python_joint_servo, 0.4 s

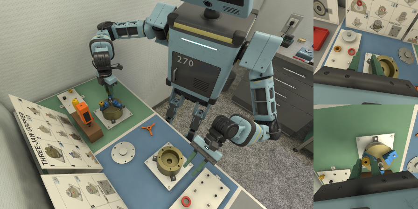R joints 65 70 -61 119 79 -92 53, 368 -359 137, 0 0 -100, 13 99 0, 24. L joints 34 35 -29 119 -154 73 27, 521 206 151, 74 -21 -64, -27 -96 0, 32. Torso joints 511. Base. Camera 814 197 771, -60 -33 -73, -53 84 5
right.servo_j([1.137, 1.229, -1.063, 2.072, 1.381, -1.610, 0.918])
right.gripper.move(0.024)
left.servo_j([0.598, 0.616, -0.505, 2.079, -2.696, 1.269, 0.470])
left.gripper.move(0.032)
torso.move(0.511)
base.move(0.000, 0.000, 0.000)

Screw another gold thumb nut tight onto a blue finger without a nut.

right.servo_j([1.123, 1.230, -1.042, 2.075, 1.382, -1.610, 1.799])
right.gripper.move(0.012)
left.servo_j([0.601, 0.617, -0.504, 2.082, -2.696, 1.272, 0.471])
